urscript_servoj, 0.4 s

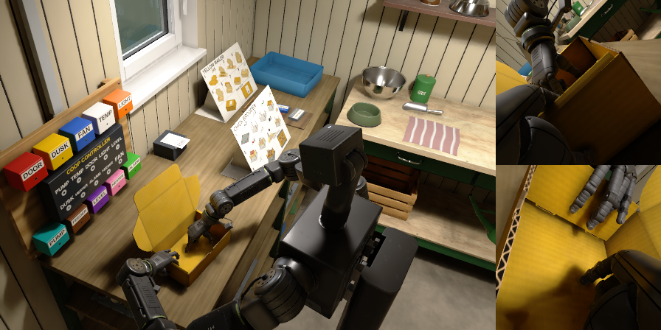R joints 67 32 -97 90 70 -35 -1, 508 -25 11, 0 1 -100, 46 89 1, 60, tips 14 -11 102, 13 87 104, 5 37 62, -8 33 56, -18 32 50. L joints 37 36 -45 78 101 -68 -76, 507 128 32, 0 -29 -96, -1 96 -29, 32, tips 12 -33 103, 23 -63 107, 4 -92 106, -11 -62 104, -27 -94 82. Torso joints 796. Base. Camera -116 712 1210, 39 -66 -64, -83 -56 6
servoj([1.1756, 0.5590, -1.6856, 1.5749, 1.2234, -0.6056, -0.0087]) # right
rq_move(65) # right
set_thumb([0.014, -0.011, 0.102]) # right
set_index([0.013, 0.087, 0.104]) # right
set_middle([0.005, 0.037, 0.062]) # right
set_ring([-0.008, 0.033, 0.056]) # right
set_little([-0.018, 0.032, 0.050]) # right
servoj([0.6539, 0.6335, -0.7769, 1.3537, 1.7686, -1.1884, -1.3249]) # left
rq_move(154) # left
set_thumb([0.012, -0.033, 0.103]) # left
set_index([0.023, -0.063, 0.107]) # left
set_middle([0.004, -0.092, 0.106]) # left
set_ring([-0.011, -0.062, 0.104]) # left
set_little([-0.027, -0.094, 0.082]) # left
set_torso([0.796])
set_base([0.000, 0.000, 0.0000])

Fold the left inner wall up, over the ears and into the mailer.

servoj([1.1611, 0.5551, -1.6916, 1.5590, 1.2198, -0.5942, -0.0136]) # right
rq_move(112) # right
set_thumb([0.016, -0.006, 0.103]) # right
set_index([0.013, 0.075, 0.106]) # right
set_little([-0.018, 0.032, 0.051]) # right
servoj([0.6538, 0.6359, -0.7746, 1.3509, 1.7716, -1.1913, -1.3263]) # left
rq_move(209) # left
set_thumb([0.019, -0.054, 0.096]) # left
set_index([0.023, -0.059, 0.107]) # left
set_ring([-0.008, -0.051, 0.102]) # left
set_little([-0.026, -0.093, 0.082]) # left
set_torso([0.795])
set_base([0.000, 0.000, 0.0004])
